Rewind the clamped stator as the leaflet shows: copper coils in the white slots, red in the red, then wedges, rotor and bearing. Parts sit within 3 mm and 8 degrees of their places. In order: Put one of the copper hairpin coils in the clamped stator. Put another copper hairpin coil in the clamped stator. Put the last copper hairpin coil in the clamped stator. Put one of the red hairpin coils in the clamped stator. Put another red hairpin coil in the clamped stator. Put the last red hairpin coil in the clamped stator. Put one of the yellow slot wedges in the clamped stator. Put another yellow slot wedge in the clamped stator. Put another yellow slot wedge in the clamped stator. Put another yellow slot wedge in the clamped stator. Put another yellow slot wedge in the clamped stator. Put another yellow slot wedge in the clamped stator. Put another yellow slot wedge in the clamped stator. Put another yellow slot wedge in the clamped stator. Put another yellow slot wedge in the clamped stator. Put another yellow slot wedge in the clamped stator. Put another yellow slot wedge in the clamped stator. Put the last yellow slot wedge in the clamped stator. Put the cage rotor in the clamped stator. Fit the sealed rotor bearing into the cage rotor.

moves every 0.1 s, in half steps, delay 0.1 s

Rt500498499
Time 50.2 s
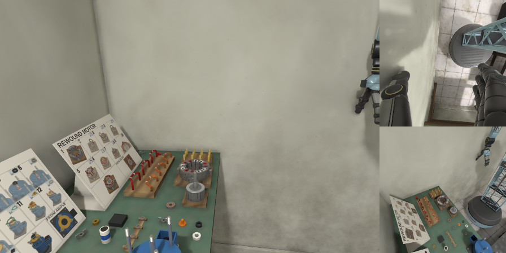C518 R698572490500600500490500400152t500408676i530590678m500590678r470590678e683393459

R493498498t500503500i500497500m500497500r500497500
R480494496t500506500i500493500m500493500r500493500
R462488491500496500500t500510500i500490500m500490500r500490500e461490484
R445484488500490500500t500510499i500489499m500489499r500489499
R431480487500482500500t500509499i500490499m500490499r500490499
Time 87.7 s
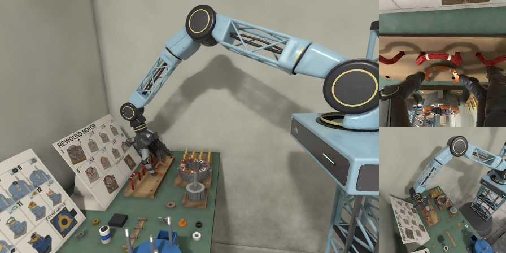C518 R454623485532595493521500598078t500446676i530602673m500547678r470606671e514478467

R500480500i500496502
R500470500e514480503
R500462500
R501460501i500497501r500499500
R499466499
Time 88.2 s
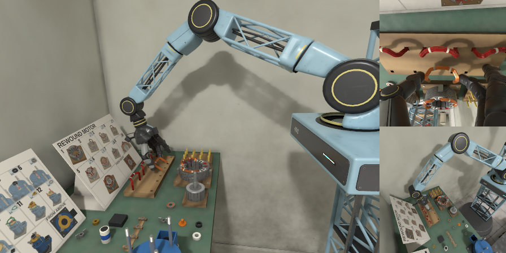C518 R455615485531595493522500598078t500446676i530598675m500547678r470600674e516473466

R500476497
R501488499i500498501r500497501
R500494500
hold
Rr500497501
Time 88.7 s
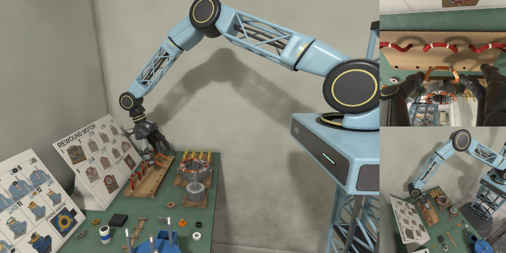C518 R455611485532595493521500598078t500446676i530595676m500547678r470597675e517471466

hold
R501494499500498500500
R504484499500494503500
R511476498501480507500
R526470495501460513500
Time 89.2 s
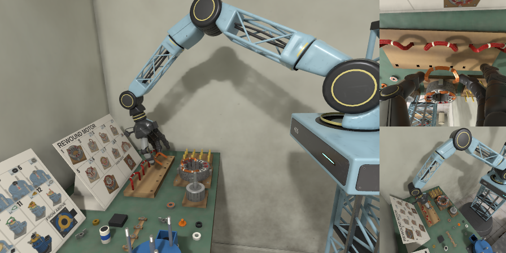C518 R455610485530595494518500598078t500447676i530595676m500547678r470595676e518469466

R539474492499436520500e557428502
R551482491496416525500e576424515
R557488491493410525500e585434528
R553490492488414522500
R548492494485420519500
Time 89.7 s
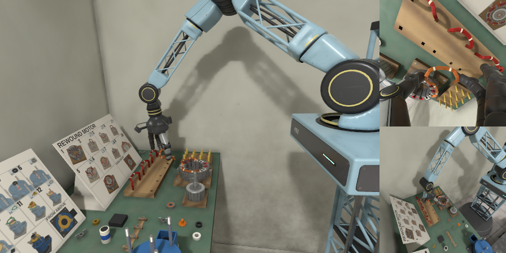C518 R467605483509600505446501584077t500447676i530595676m500547678r470595676e538450470

R545494496482426516500
R541494498482432513500e586506573
R538496497483434511500e587522580
R537496499480434508500e585536584
R538496500477434505500
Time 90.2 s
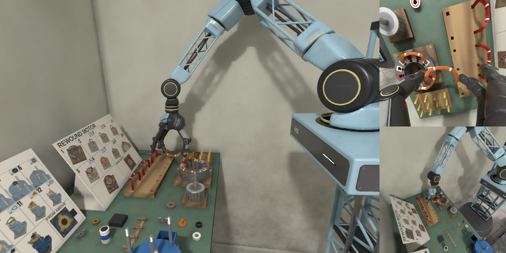C518 R477603481498600494408500538077t500447676i530595677m500547678r470595676e556449483

R538496500476432503500
R538498497475428499500
R538496497475424496500e545574564
R540496496475420493500e525576553
R541496495475416488500e501572540
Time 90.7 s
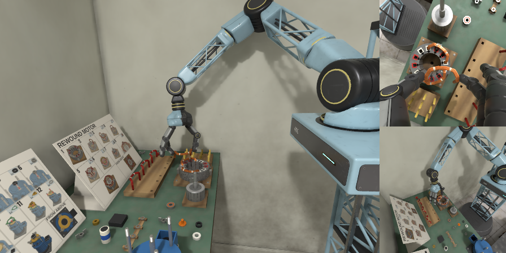C518 R487602480508596474404501472077t500447676i530595677m500547678r470595676e573463501

R541496492475410482500e472564523
R542498489478406476500e447554508
R544496486483404472500e432540494
R545496484487404471500e423526481
R543500485493410471500e423514473
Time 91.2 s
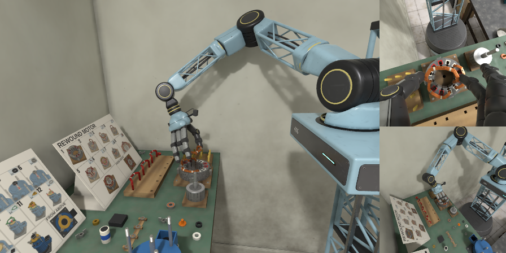C518 R501600477549585483467500406077t500447676i530595677m500547678r470595676e563478506

R537504485497422473500e429510470
R527514488501444480500e444512478
R514528495502470487500
R506530497502488493500
R501522499
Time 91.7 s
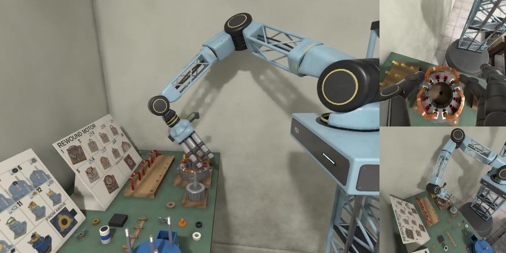C518 R508604476563577506509501400077t500447676i530595677m500547678r470595676e553481502

R501510499
hold
hold
hold
hold
R499502501500502500500
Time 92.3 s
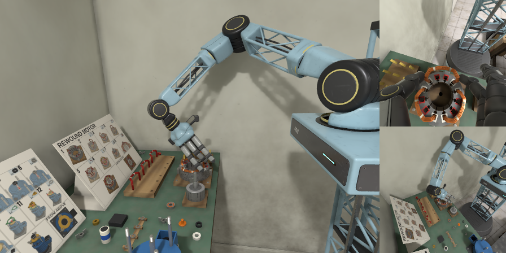C518 R508606476564577507510501400077t500447676i530595677m500547678r470595676e550483502

R499506501499504499500
R501510501
R500512500
R500512500
R500510500
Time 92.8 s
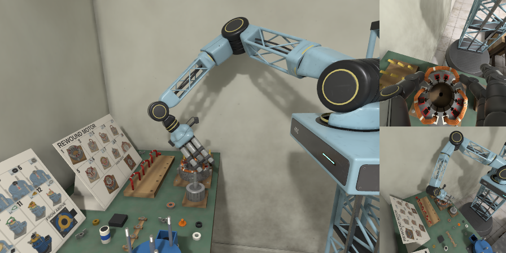C518 R508609476564576505508500400077t500447676i530595677m500547678r470595676e550485502

R500510500
R500510500
R500512500e500516506
R500512500e503512506
R501512501
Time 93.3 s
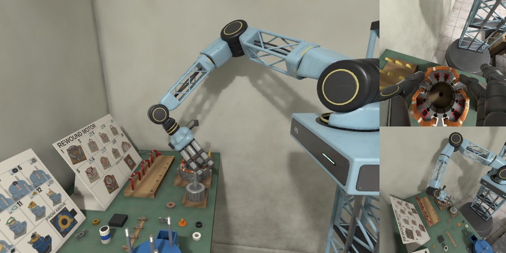C518 R508612476564576505508500400077t500447676i530595677m500547678r470595676e549488503

R500510500
R500510500
R500512500
R501512499
R501508499t500507500m500490499
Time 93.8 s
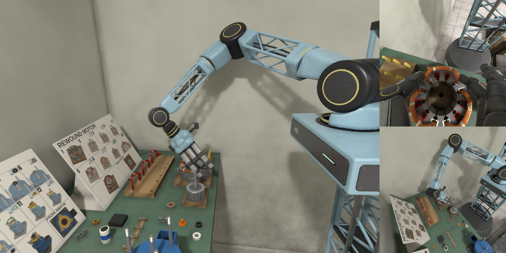C518 R508615476564576505508500400077t500447676i530595677m500547678r470595676e548489503

Rt500499500m500499500
Rm500501500
hold
Rt500499500m500501500
hold
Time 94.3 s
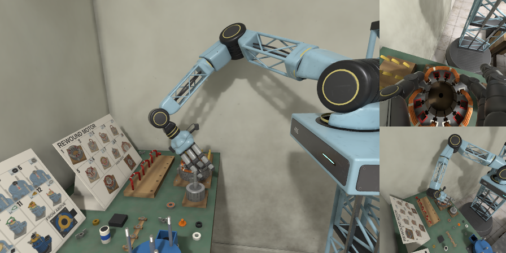C518 R508616476564576505508500400081t500445676i530595677m500549678r470595676e548490503

hold
hold
Rt500494500i500515492m500503500r500514493
R500498500t500491500i500520488m500507500r500520489
R500490500t500491500i500521487m500509500r500522486
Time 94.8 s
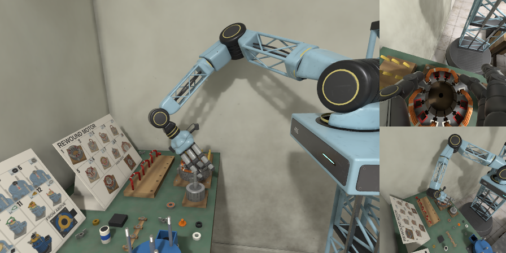C518 R508615476564576505508500400088t500441676i530606671m500552678r470605671e548490503

R499480501499502501500i500516489r500516489
R496468501498506507500i500511491r500512491
R494464503498512513500t500499500i500507494r500507494e539470510
R491464505500518521500t500501500r500503497e559466517
R488470508502526528500t500502500i500505496r500501499
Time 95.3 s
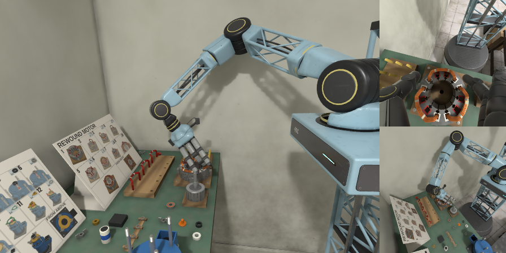C518 R507609476559581501502500400101t500434676i530620661m500559678r470623659e553485504

R488474508501530534500t500503500r500505496
R488474508503530536500t500503500r500505496
R487474507504530534500t500503500r500503497
R487476507507532534500e578458505
R487478507508532536500r500501499
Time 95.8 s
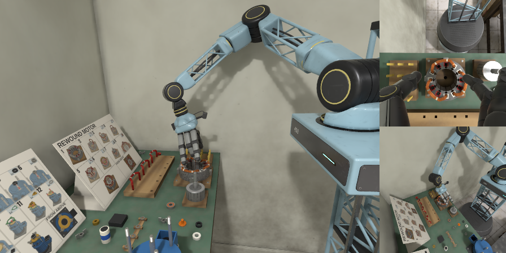C518 R503602478532594493476501403098t500437676i530625657m500559678r470624658e572473506

R488478505510530534500r500503497
R489478502511528530500
R489480502512524527500r500503497
R493486501509518522500e530466486
R496492498504512513500
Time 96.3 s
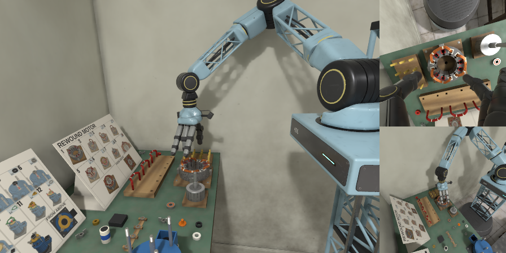C518 R499597479503600499451501413097t500438676i530625657m500559678r470623659e587459502

R497498500503504506500
R499500501501500501500
hold
hold
Ri500499501
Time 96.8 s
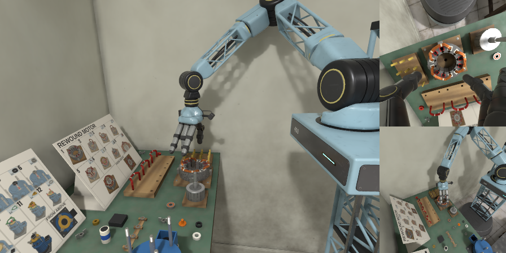C518 R498596480500600500449500414097t500438676i530625657m500559678r470622659e588458502

Rt500494502i500493506m500507502r500497503
Rt500483503i500483513m500512502r500490508
Rt500474501i500474517m500524501r500479514
Rt500476499i500476515m500524499r500474515
Rt500486498i500480510r500481509
Rt500492498m500509499r500492503
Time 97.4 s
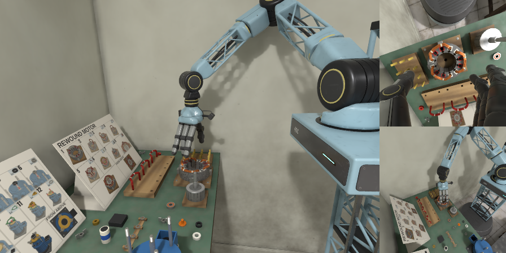C518 R498596480500600500449500414149t500413678i530599675m500585679r470595678e588458502

Rt500495498m500503499
Rt500497499r500500499
R496498501500502500500t500501499i500497500m500498499r500497499
R487498509499510501500t500506500i500494500m500495500r500493500
R468498521499520501500t500509500i500491500m500492500r500491500
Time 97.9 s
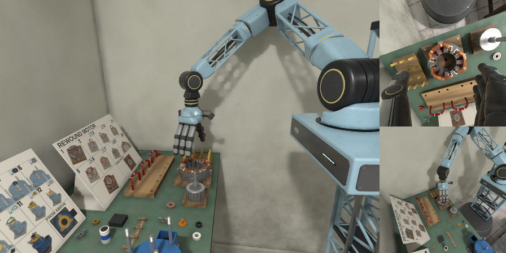C518 R498596480500600500448500415152t500409676i530589678m500588678r470589678e588458502

R442498540497536503500t500510500i500490500m500490500r500490500e471520507
R417498554496552504500t500510500i500490500m500489500r500490500e460530510
R402498565494562505500t500509500i500490500m500489500r500490500e452530506
R397496568495566507500t500507500i500489500m500489500r500489500e445530502
R395494569498566507500t500506500i500489500m500489500r500489500e442526496
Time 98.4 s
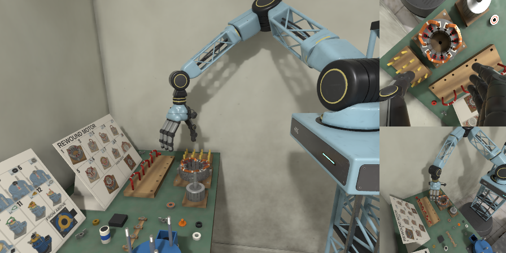C518 R481596491497600497421496439129t500422677i530575678m500574678r470575679e580463504

R397494568500566508500t500506499i500489500m500489500r500489500e439526493
R395494566501566510500t500507499i500489500m500489500r500489500e435524489
R399494565501562510500t500508499i500489500m500489500r500489500e434522487
R411498557502554509500t500509500i500489500m500488500r500489500e440520485
R430500545504544507500t500509500i500489500m500488500r500489500e451516485
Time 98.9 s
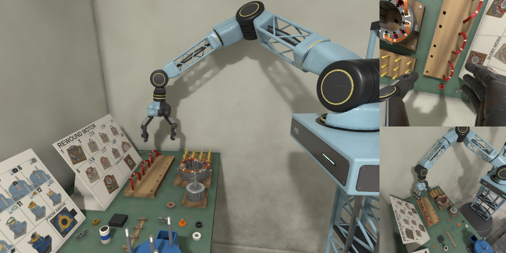C518 R451594510489599499401489500101t500432676i530557678m500556678r470557678e560472501

R459504527503526506500t500510500i500488500m500488500r500489500e469512490
R481504512501512504500t500510500i500488500m500488500r500488500e485504495
R496508504t500510500i500488500m500488500r500488500e496502498
R499508499t500510500i500488500m500488500r500488500e497502500
R500510497t500510500i500488500m500488500r500488500e499502501
